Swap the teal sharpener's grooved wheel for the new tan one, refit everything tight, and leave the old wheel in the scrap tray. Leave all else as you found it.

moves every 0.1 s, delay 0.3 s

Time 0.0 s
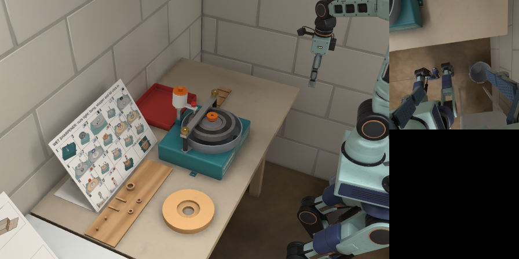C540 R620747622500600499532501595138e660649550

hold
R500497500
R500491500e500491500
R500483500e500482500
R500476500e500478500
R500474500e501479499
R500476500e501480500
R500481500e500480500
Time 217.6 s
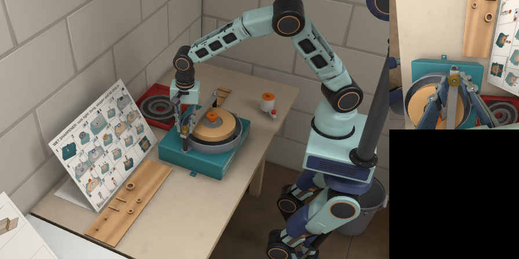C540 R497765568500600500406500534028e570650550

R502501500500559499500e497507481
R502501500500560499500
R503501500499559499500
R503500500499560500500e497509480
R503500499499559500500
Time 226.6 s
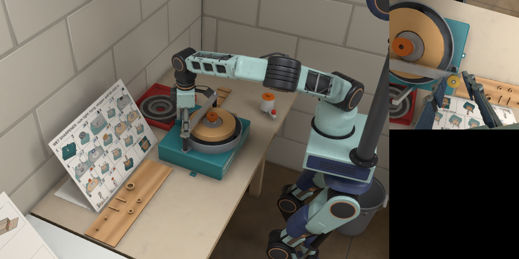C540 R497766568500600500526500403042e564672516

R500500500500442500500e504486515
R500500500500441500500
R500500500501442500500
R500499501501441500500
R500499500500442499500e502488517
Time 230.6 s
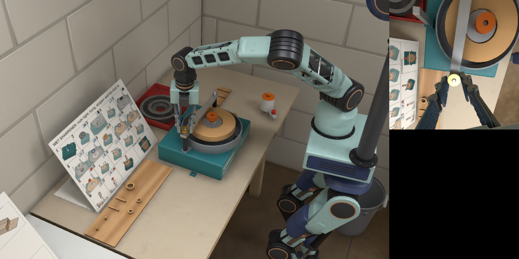C540 R497766568500600500597500474028e566664524

R500501500500558500500
R500501500500558500500
R500501500500558500500e496518486
R500501500500555500500
R500501499500534500500
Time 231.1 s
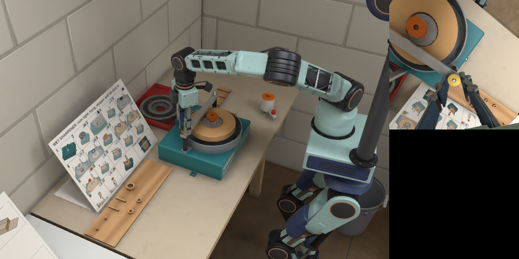C540 R496766568500600500520500402028e563673516

hold
R500501499500502500500
hold
hold
R500501499500499500513
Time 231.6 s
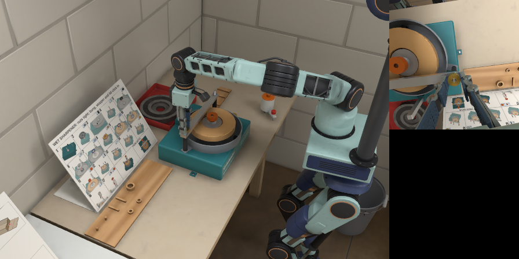C540 R496766568500600500468500405028e562677513

hold
hold
hold
R501500501500496500500
R501500501500475500500
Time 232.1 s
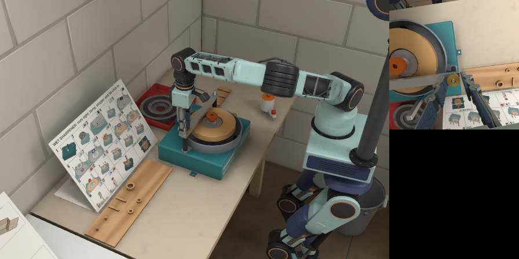C540 R496766567500600500468500405042e562677513

R500500501500453500500e503488508
R500499500500443500500
R500499500501441500500
R500499500501441500500
R500500500500442500500e503485514
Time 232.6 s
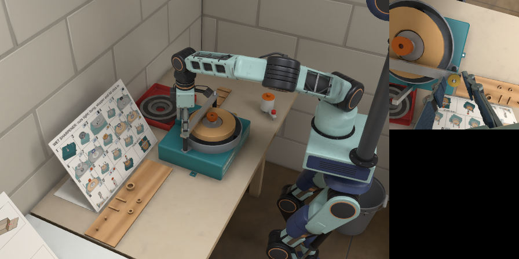C540 R497766568500600500525500403042e563673516

R500500500500442499500
R500500500500441499500
R500500500500442500500e504486516
R500500500500442500500
R500500499500442500500
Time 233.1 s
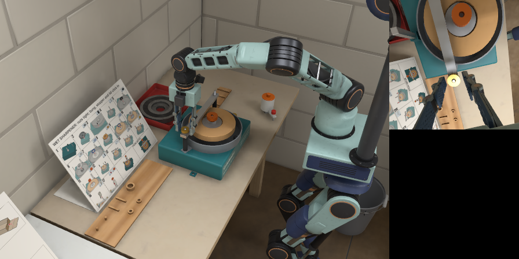C540 R497766568500600500598500479042e565664524

R500499500500442500500
R501500501500441500500e504489517
R500500500500441500500
R500500500500442500500
R500499500500441500500
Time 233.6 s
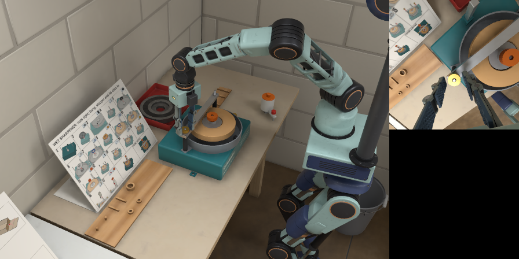C540 R497766568500600500562500579042e568657534

R501500500501443500500e503493515
R500500500501442500500
R500500500500441500500
R499499500500441500500e502495516
R500500500500441500500
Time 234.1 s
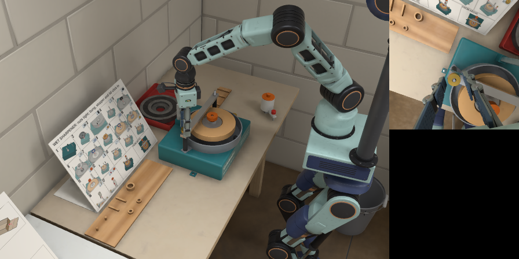C540 R497766568500600500458500591042e569652544

R500500499500446500460
R500500501500466500460
R500500500500488500460
hold
R501500499
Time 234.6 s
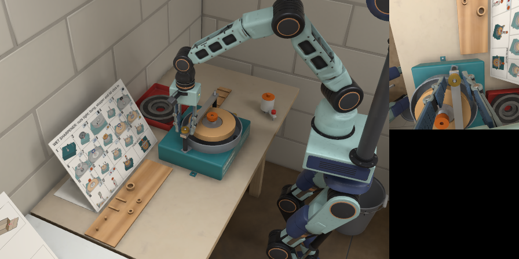C540 R497766568500600500402500519032e570650552

R501500499500500500500
R501500499500504500500
R501500499500525500500
R501500499500547500500e498504484
R501500499500557500500
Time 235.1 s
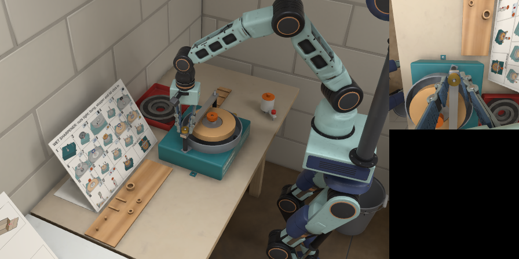C540 R497766568500600500402500519029e570650552

R501500499500559500500
R500500499499560500500e497507481
R500500499499559500500
R500500499499558500500
R500500500499559500500
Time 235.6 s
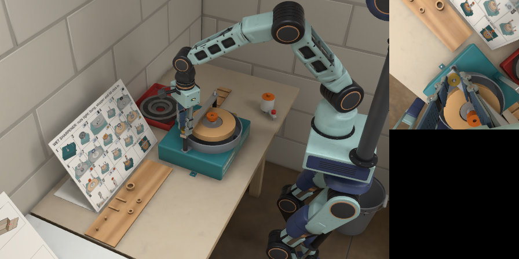C540 R497766568500600500464500593029e569653543

R500500500499559500500e496510481
R500500500499558500500
R500500500500559500500
R500500500500558500500
R500500500500558501500e497513481
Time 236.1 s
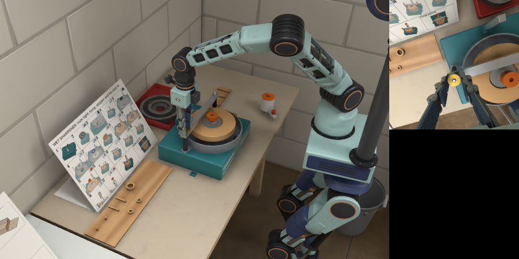C540 R497766568500600500567500575029e567658533

R500500500500558501500
R500501500500559501500
R500501500500558500500e496515482
R500501500500559500500
R500501500500558500500
